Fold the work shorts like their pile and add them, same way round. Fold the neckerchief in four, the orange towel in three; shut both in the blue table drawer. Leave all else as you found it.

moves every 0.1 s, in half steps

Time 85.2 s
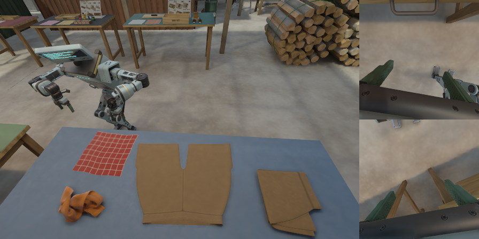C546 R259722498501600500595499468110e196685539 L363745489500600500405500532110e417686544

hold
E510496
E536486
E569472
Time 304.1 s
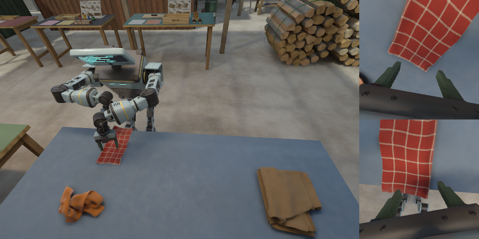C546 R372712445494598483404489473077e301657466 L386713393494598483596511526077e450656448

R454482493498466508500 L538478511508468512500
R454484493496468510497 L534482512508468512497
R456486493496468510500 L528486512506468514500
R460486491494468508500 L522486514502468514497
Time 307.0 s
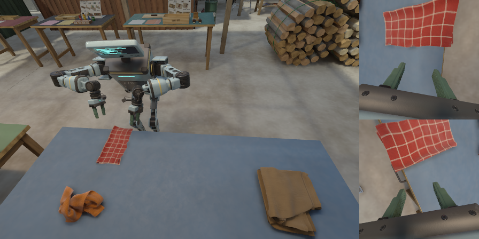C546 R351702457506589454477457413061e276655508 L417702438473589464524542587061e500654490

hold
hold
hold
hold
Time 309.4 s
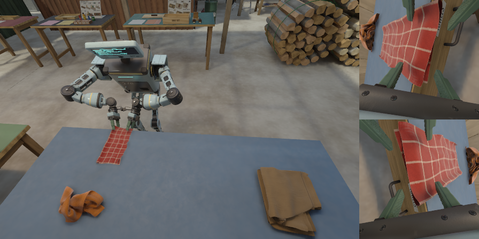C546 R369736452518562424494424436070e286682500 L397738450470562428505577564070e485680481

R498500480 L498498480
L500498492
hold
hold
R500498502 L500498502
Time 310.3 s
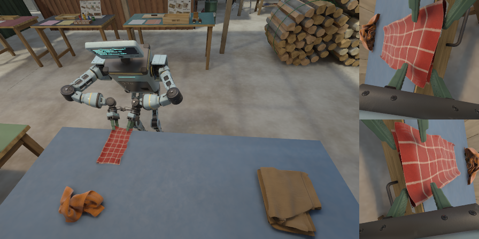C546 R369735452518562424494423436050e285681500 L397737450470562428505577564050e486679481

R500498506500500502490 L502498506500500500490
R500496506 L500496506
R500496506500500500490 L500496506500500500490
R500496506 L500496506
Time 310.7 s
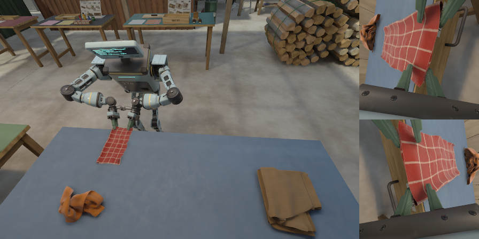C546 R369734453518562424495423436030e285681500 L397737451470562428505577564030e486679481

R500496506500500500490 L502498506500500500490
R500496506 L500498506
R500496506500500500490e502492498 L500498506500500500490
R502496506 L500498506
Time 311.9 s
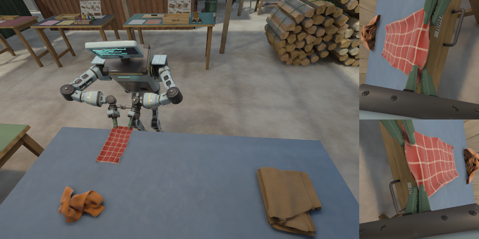C546 R369733455518562424495423436002e285680499 L397736453470562428505577564010e486678480

hold
hold
hold
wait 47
R500490498502500500500 L500494498504500498500
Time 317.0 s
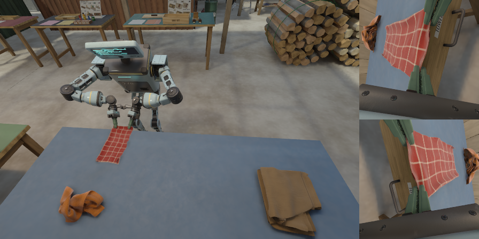C546 R369733455518562424495423436002e285680499 L397735453469562428505577564003e486678480

R500480496506502498500 L502482496506500498500
R498468492510502498500 L502472492510500498500
R498462490512500498500 L500466490514500498500
R498460484514500500500 L498460484514500496500
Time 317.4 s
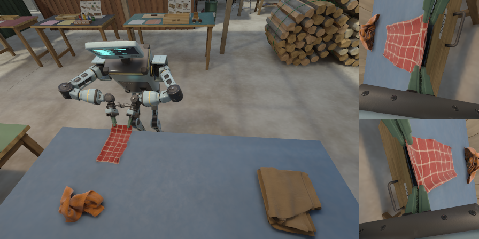C546 R369726454518567428494427432002e284675500 L397730452470567432506572569002e487673480

R496462482518500500500e498454500 L498462482516498496500
R496462478520500498500e498454502 L498464478518498496500
R495464476520500498500e500462502 L498466478520500496500
R495466474520500498500e504468500 L499468476522500496500
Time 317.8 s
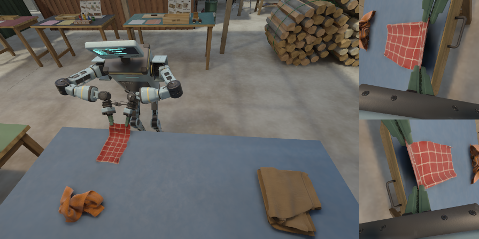C546 R369719450519575436493436423002e284665500 L396722448471575440507564577002e487664481

R497468474522500498500e508468498 L499468474522500496500
R497468472522500498500 L499468472522498496500
R495472472522502498500 L499472472524498497500
R495476470524502499500 L497474470524500497500
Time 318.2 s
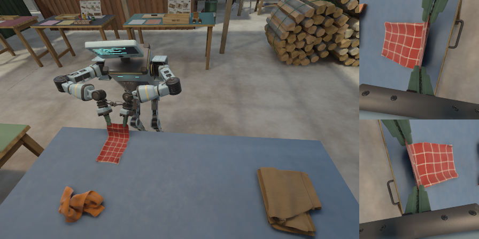C546 R368712444520584449492450414002e286660499 L396715442473584454508550586002e485658481

R495476466524500499500 L499476466524500497500
R495478466526500499500 L499480466528498497500
R495482466530500499500 L497482468530498497500
R495484466530500499500 L497484466530500497500
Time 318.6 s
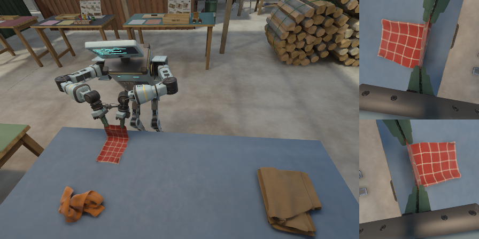C546 R367706436522593469492471405002e292658496 L395709434474593474508529595002e479656479

R495486466530500499500 L497486464530500497500
R495488464530502499500 L497486462530498497500
R495490464528502499500 L497488464528498495500
R497492470522500498500 L497492470522500496500
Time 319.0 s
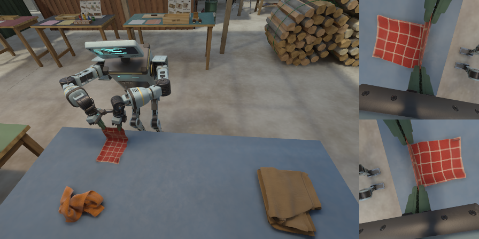C546 R366703429524597491491493401002e303658491 L394707426476597496509507599002e466657476

R496496480516500500500 L498494478516500498500
R498498490 L500496488
hold
hold
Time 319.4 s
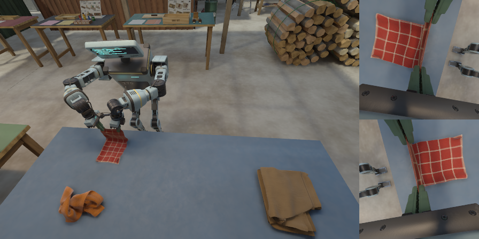C546 R366703426524597498491500400002e309658489 L394706423476597503509499600002e460658476

hold
hold
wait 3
R500500502 L500500502 B501500500
R500500504 L500500504 B502500500
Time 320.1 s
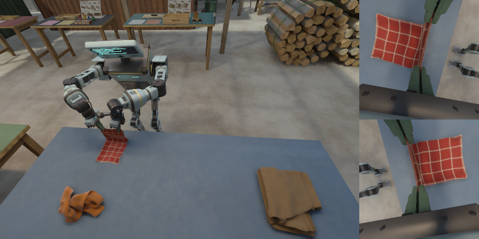C546 R366703426524597498491500400002e308658489 L394706423476597502509500600002e461658475

R500500504 L502500504 B503500500
R500500506 L502500506 B504500500
R502500508 L502500508 B505500500
R502500510 L502502510e510492500 B505500500
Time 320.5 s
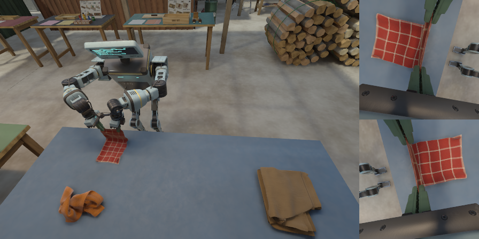C546 R366703426524597498491500400002e307658488 L394706423476597502509500600002e462658474

R500500512 L502502512 B506500500
R500500516 L502500516 B507500500
R500498516 L502498516 B508500500
R502502516 L504502516 B508500500
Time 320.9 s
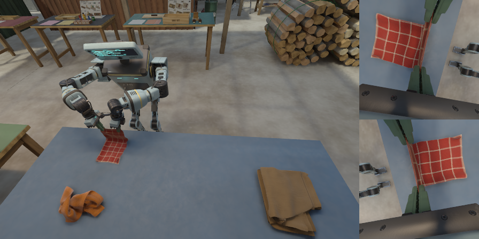C546 R366703426524597498491500400002e304658486 L393706423476597502509500600002e464657471

R502500518 L504502518 B509500500
R502500520 L504500520 B510500500
R500500522 L504500520 B511500500
R500500522 L504502522 B512500500
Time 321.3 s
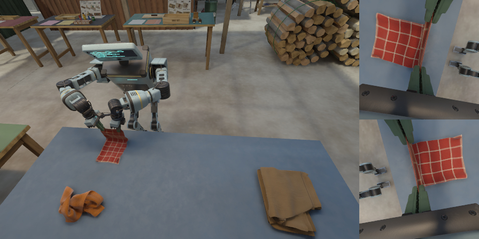C546 R366703426524597498491500400002e301658483 L394706423476597502509500600002e468657468

R501500524 L503502524 B512500500
R501500526e484492508 L503500526 B513500500
R501500528e484492508 L503500528 B513500500
R499498528e484496508 L503502528 B514500500
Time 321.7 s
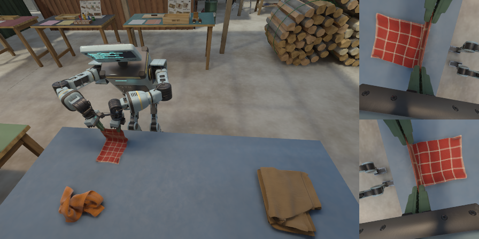C546 R366703426524597497491499400002e296657479 L393706423476597502509500600002e471656463

R501502530502500500500e484500506 L505502528 B514500500
R501500530e486496508 L505500528 B515500500
R501500530 L505500530 B516500500
R501500532 L505502530 B516500500
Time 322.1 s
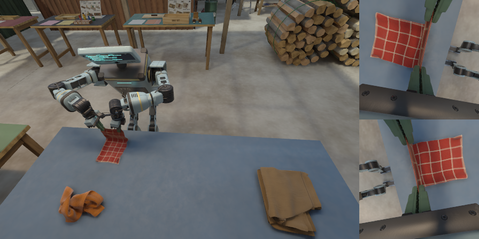C546 R366703426524597498491500400002e293657474 L394706423476597503509500600002e474656457

R499500532 L505500530e518492506 B516500500
R499500534 L505500532e516490506 B516500500
R501498534 L505500534 B517500500
R501500534 L505502534 B517500500
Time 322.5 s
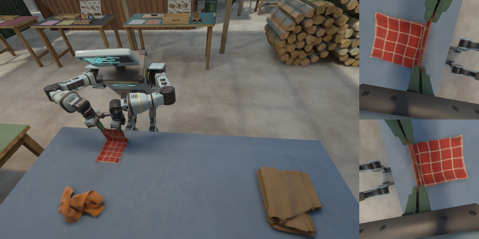C546 R366703426524597498491500400002e289657468 L393706423476597503509500600002e477655451

R501498532 L505500532 B517500500
R501500534 L505500534 B517500500
R499498536 L505498534 B517500500
R499498536 L505500534 B517500500
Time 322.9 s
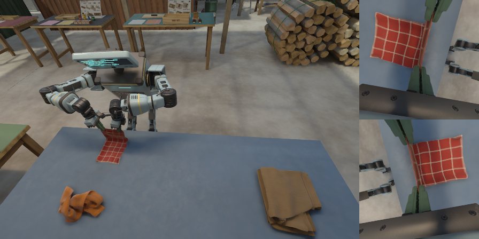C546 R366703426524597498491500400002e285656462 L393706423476597503509499600002e479655445

R501500534e486492510 L505500534 B517500500
R501500534e486492510 L507500534 B518500500
R499500534e490492508 L507500534 B518500500
R499500534 L505502532 B517500500
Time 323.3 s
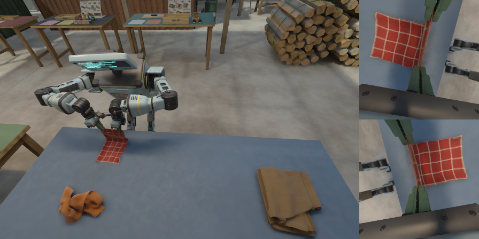C546 R366703426524597498491500400002e282655456 L393706423476597503509499600002e481654438

R499500534 L505502532 B516500500
R499500534 L507502534 B516500500
R499498532500500500500 L507500532 B516500500
R499500532 L507500530 B516500500
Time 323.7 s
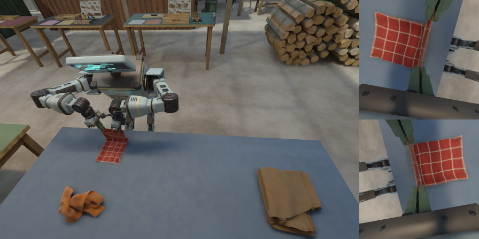C546 R366703426525597498491500400002e280655451 L393706423476597503509499600002e482653432

R499500532 L507500530e508486506 B516500500
R499498530 L507500528e508486506 B515500500
R499498528 L507500528500498498500e506492504 B514500500
R497498528 L505500528 B514500500
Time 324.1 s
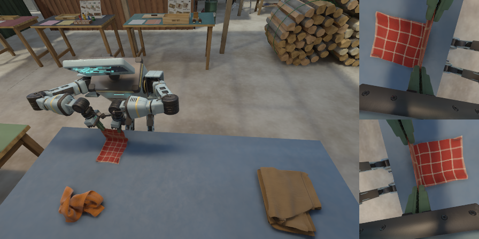C546 R367703426525597498491500400002e278654445 L393706423476597503508499600002e483651426

R497500528 L505500526 B514500501
R497500526e498492504 L505502524 B513500501
R497500524e500488504 L507500524 B512500500
R497500524 L507500524 B512500499
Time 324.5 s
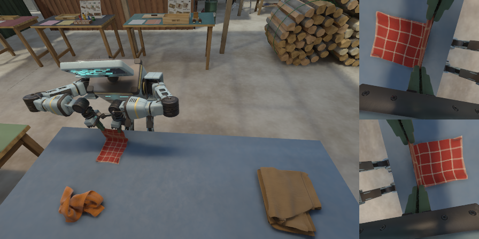C546 R367703426525597498491500400002e277653440 L393706423476597503508499600002e483651421

R497498522 L505500522 B511500500
R498500520 L506502520500500498500 B510500500
R498500520 L506502518 B510500500
R498498518 L506500518 B509500500
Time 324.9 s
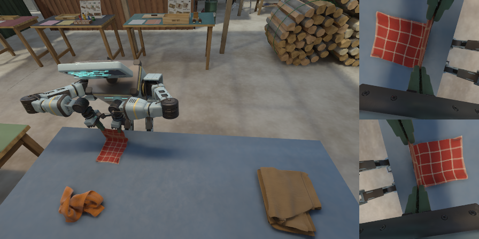C546 R367703426525597498491500400002e277652436 L393706423476597503508499600002e483650416

R498498516 L506500514 B508500500
R498500514 L506502514 B507500500
R498500514 L506502512 B506500500
R496500512 L506500510 B505500500
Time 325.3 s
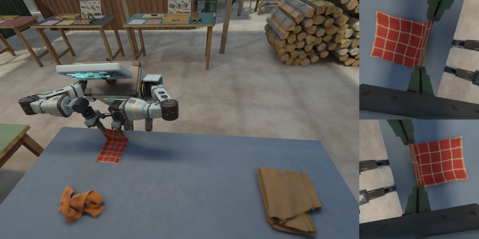C546 R367703426525597498491500400002e276652432 L393706423476597503508499600002e482650413

R496500510 L506500508 B505500500
R496498508 L504500508 B504499500
L504500504 B503499500
R496500504 L504500504
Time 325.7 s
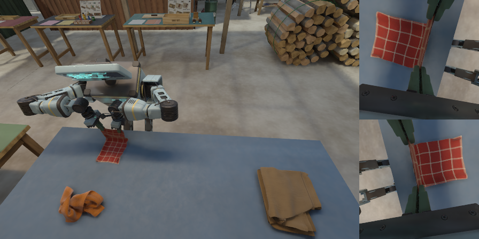C546 R366703426525597498491500400002e276652431 L393706423476597503508499600002e482650411

R496500504 B501501500
hold
hold
hold
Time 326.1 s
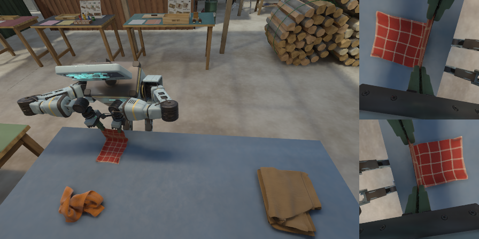C546 R367703426525597498491500400002e276652430 L393706423476597503508499600002e482650411

hold
R500500490504500500500 L498500492504500500500
R500502480510500500500 L496498484508500498500
R497502468516498500500 L495498472516500496500
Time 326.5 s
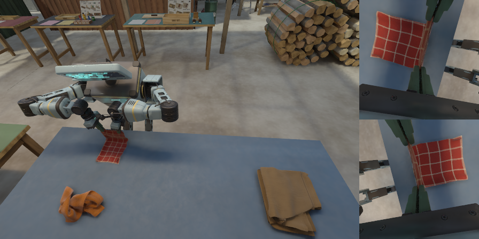C546 R367703423525597503491505400002e276653430 L393706421476597507508495600002e482651411

R497502460522498501500 L491500464520500496500
R497506456524500501500 L491506460524500497500
R497510458526500499500 L495508460526500497500
R495514460526500499500 L495510460526500499500
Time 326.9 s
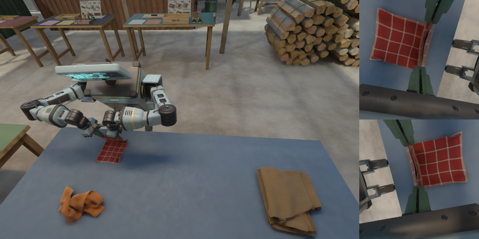C546 R366705414526594521492524403002e279658428 L392707412478594525508476597002e480656409

R495514460524500499500 L495514460524500499500
R495516460524500499500 L497516460524500497500
R497520462524500499500 L497518462524500497500
R497524464522502499500 L495522464522500497500e472524489
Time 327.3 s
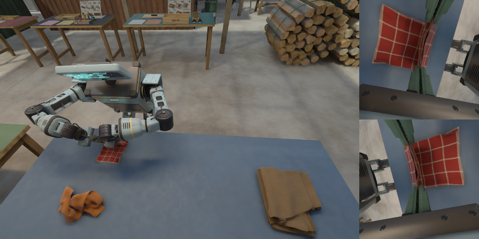C546 R365708407527589536493539408003e283664424 L391710404479589540508461592002e475662406

R497526464522500499500 L495524464522498499500e468520489
R495528466522500499500 L495524466522498499500
R497530468522500499500 L497528468522500497500
R497530468520500498500 L497532468520500496500
